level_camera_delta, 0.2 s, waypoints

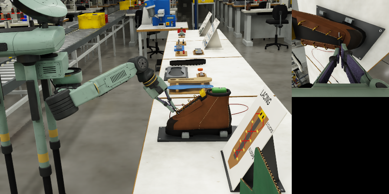R 86 518 1537, 55 82 15, -79 57 -21, 3. Base. Camera 647, -1 29 96, 100 5 0

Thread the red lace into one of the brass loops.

R502499495512502501498 B500500500
